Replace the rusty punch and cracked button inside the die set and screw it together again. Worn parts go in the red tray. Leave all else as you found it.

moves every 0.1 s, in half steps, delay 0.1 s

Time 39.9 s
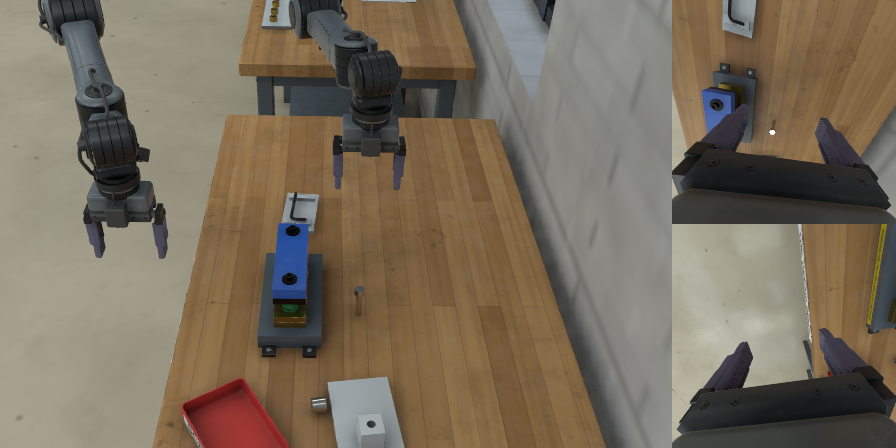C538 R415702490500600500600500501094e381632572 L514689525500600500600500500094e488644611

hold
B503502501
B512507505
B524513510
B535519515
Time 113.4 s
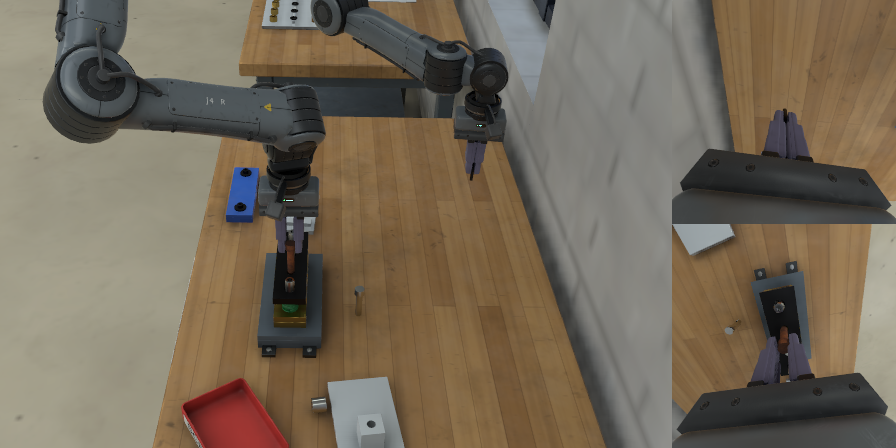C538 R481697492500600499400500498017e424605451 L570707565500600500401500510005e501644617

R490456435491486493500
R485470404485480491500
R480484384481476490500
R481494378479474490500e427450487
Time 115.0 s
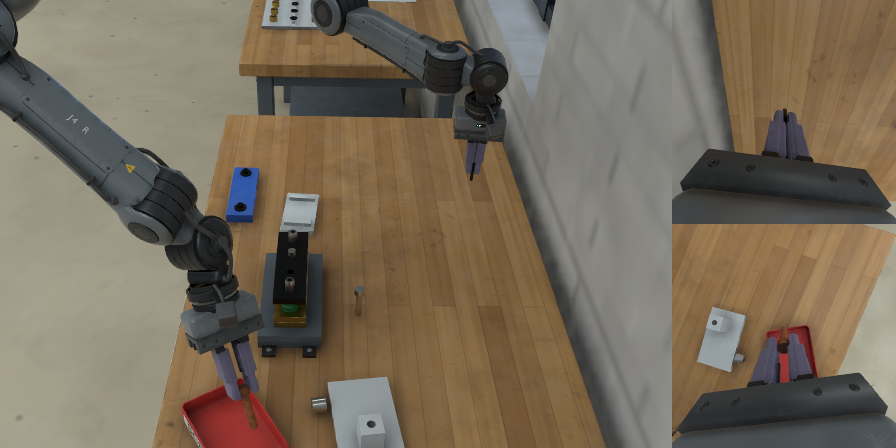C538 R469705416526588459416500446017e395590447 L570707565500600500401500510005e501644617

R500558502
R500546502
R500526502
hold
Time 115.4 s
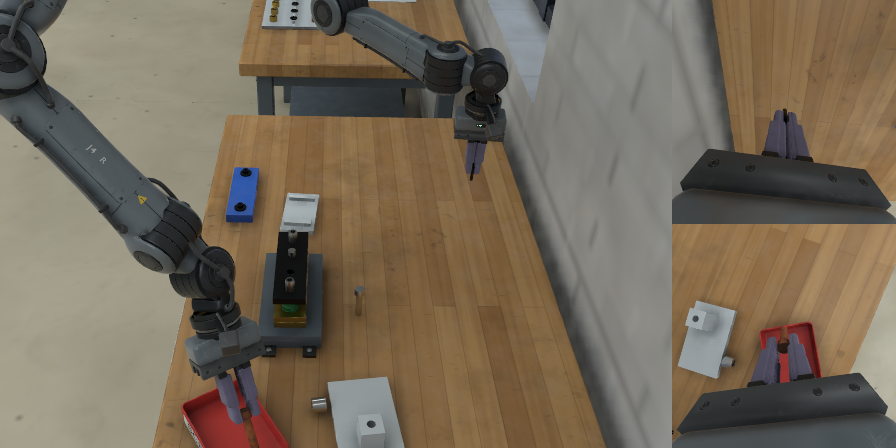C538 R469715416526588459416500446017e400596449 L570707565500600500401500510005e501644617

R500500500
hold
R500502500
R498514500
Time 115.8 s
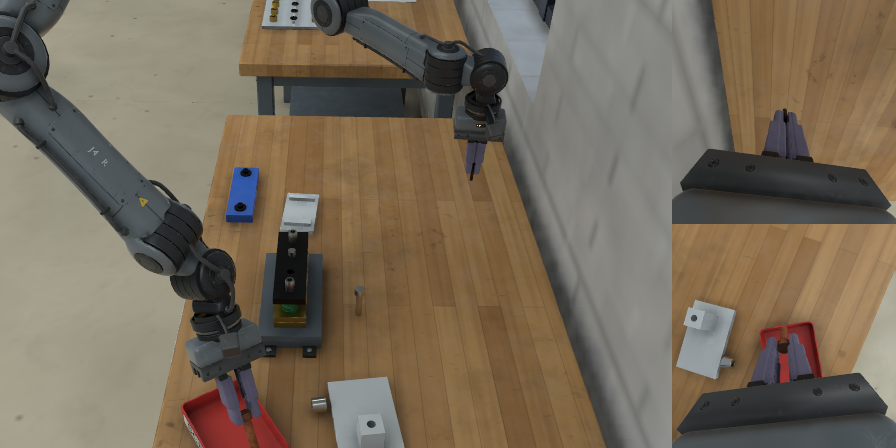C538 R469715416526588459416500446017e400596449 L570707565500600500401500510005e501644617

R498526498
R500532500
R500530498e520516504
R498528498e518514504
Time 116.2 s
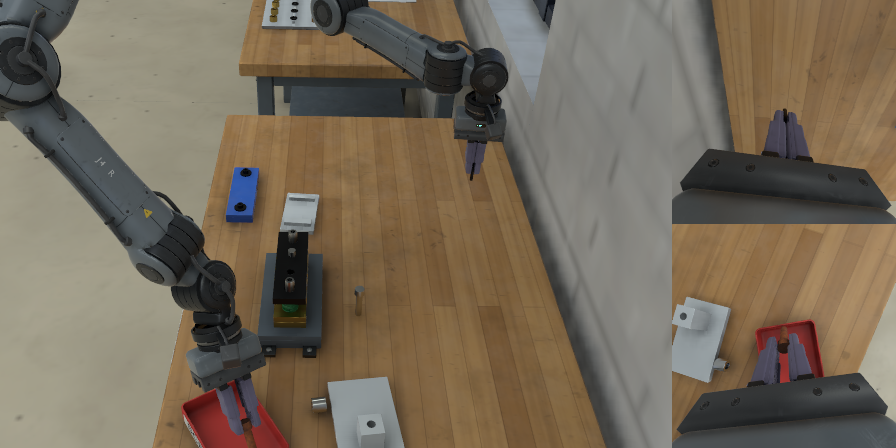C538 R468722416526588460416500446017e404600450 L570707565500600500401500510005e501644617

R498524498e514514505
R493522509
R488520519
R486520523
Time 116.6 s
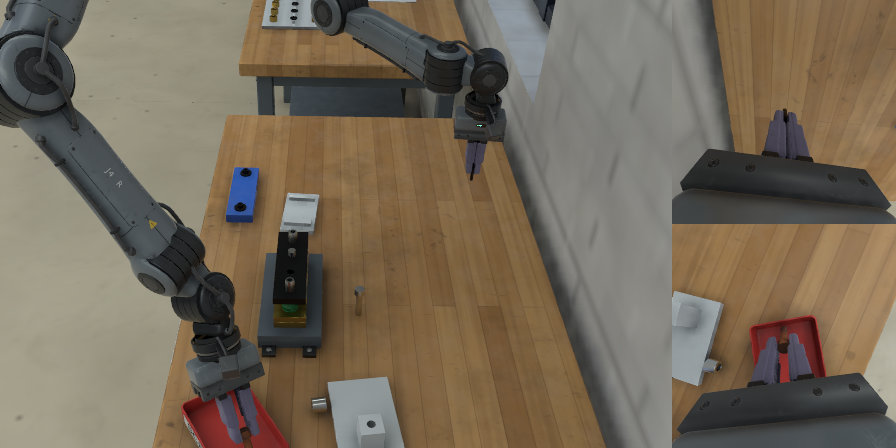C538 R468726417526588459416500446017e405602451 L570707565500600500401500510005e501644617

R484526523
R488528519
R491530515
R491530513
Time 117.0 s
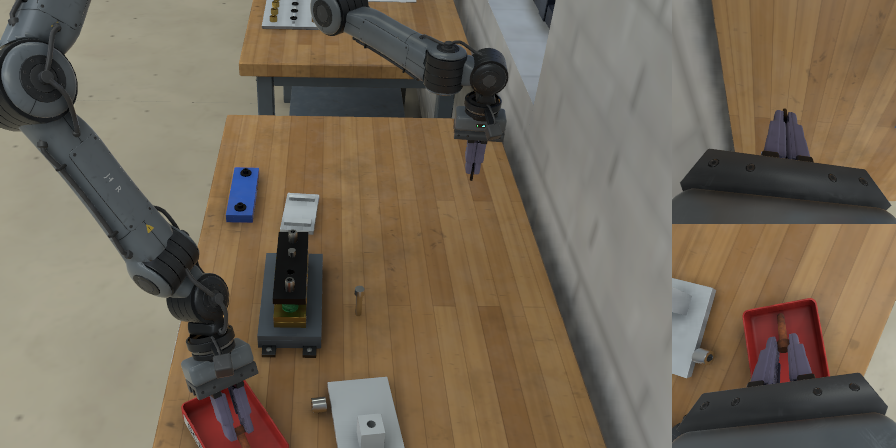C538 R465732422526588459416500446017e406606453 L570707565500600500401500510005e501644617

R493528511502500500513
R495520508
hold
hold
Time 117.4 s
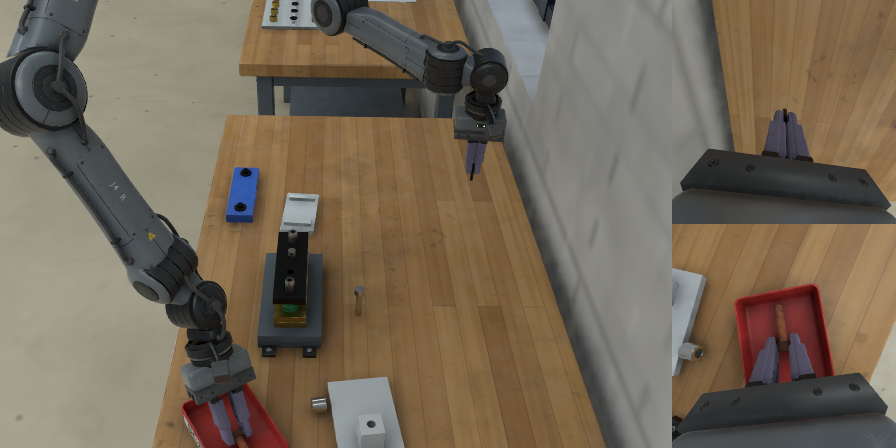C538 R464736423526588460416500446027e407608455 L570707565500600500401500510005e501644617

hold
hold
hold
R500470498
R500438500
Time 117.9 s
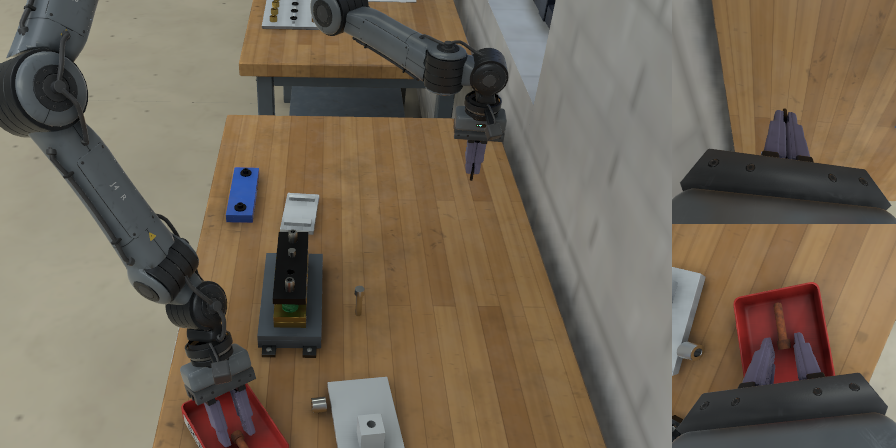C538 R464736423526588460416500446030e407608455 L570707565500600500401500510005e501644617

R500422500500502500500
R501420512502502500500
R509422537508506501500
R515430562514512501540
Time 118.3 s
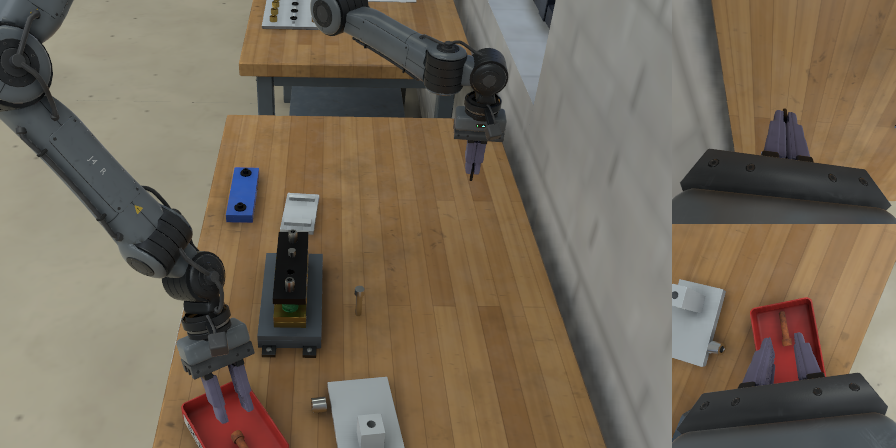C538 R464720424525588460415500447030e398598450 L570707565500600500401500510005e501644617

R524452591520518504540
R528474615524522504540e518506496
R531488627524524504540e534522499
R529492625524526506530
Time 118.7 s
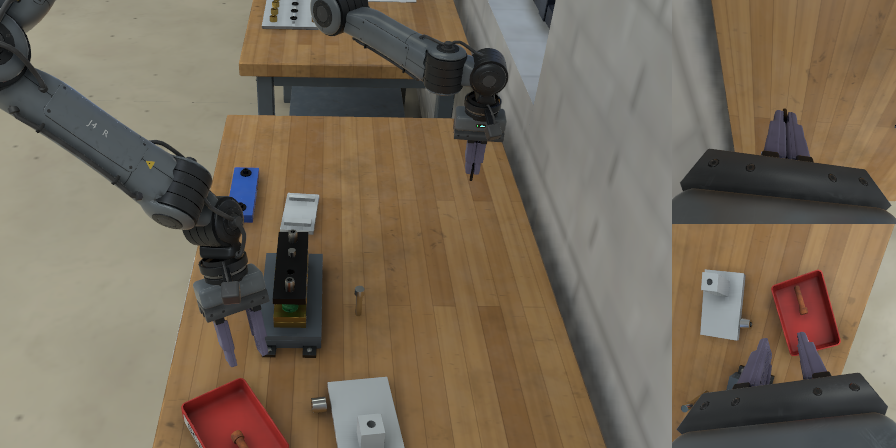C538 R469709447518594471408506460053e398595449 L570707565500600500401500510005e501644617

R529494627525526508500
R529494627525526508500
R529496627523526510500
R529496623523526510500
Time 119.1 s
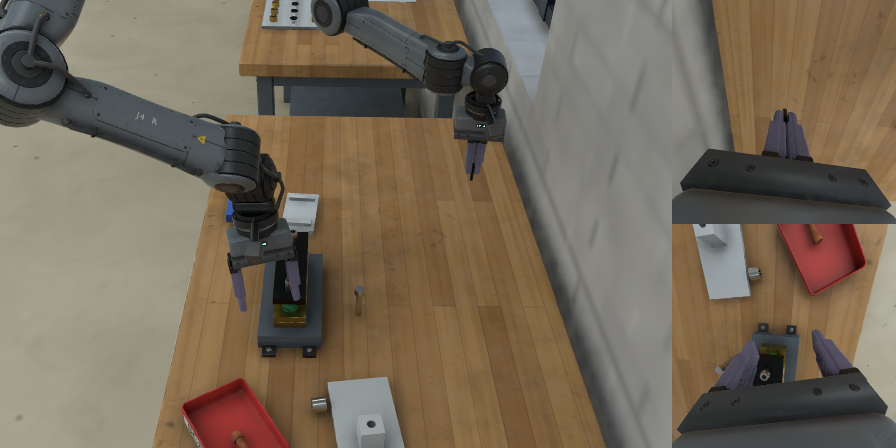C538 R475707474509599486402506480075e410606452 L570707565500600500401500510005e501644617

R525502607519522510500e566546526
R517510582513518509500e556536525
R513526559509512507500
R508540541508508505500
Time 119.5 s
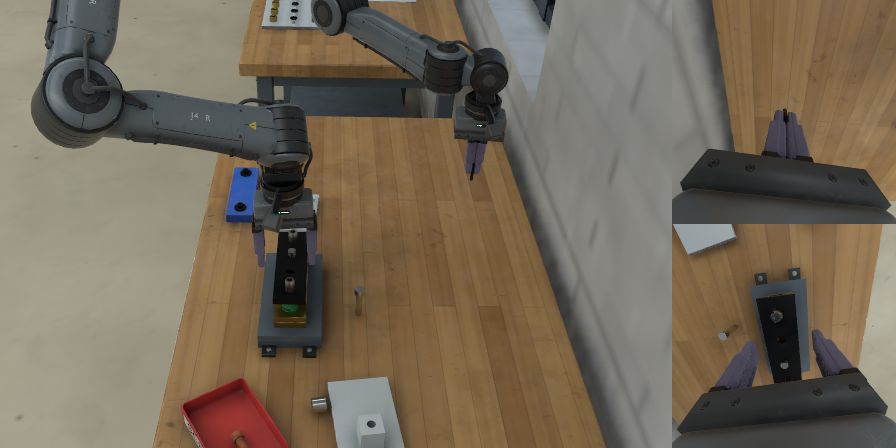C538 R480707494502600496400502495075e419613456 L570707565500600500401500510005e501644617

R504546520
R502544504502502500460
R500526500500500500460
R500508500500500498460
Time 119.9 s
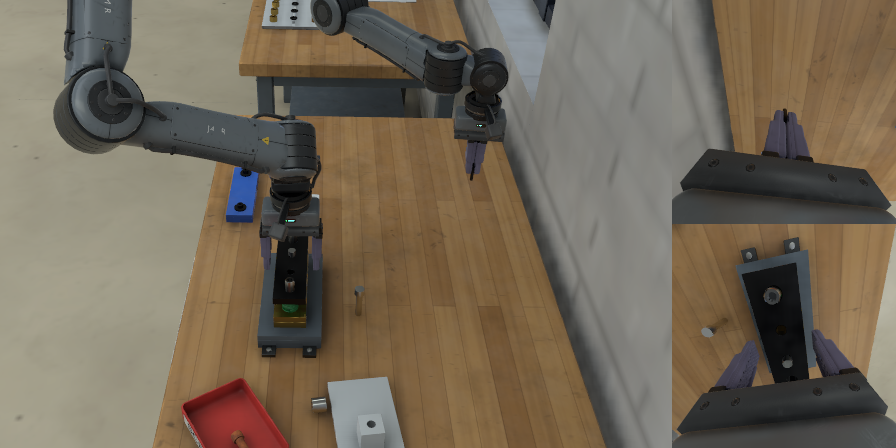C538 R481717499499600500400499499075e423618461 L570707565500600500401500510005e501644617

hold
R498500498500500500460
R500500498500500500490
R500500498500500500490
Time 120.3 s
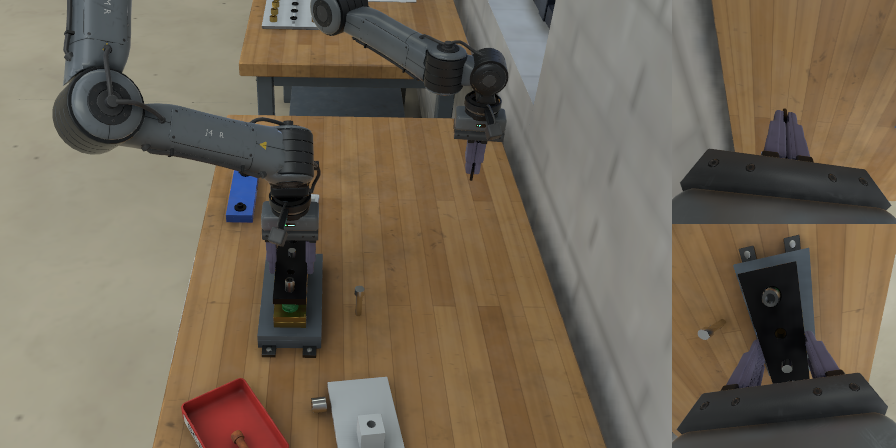C538 R481718499500600500400500499056e422618461 L570707565500600500401500510005e501644617

R500500498500500500490
hold
hold
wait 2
R500476500
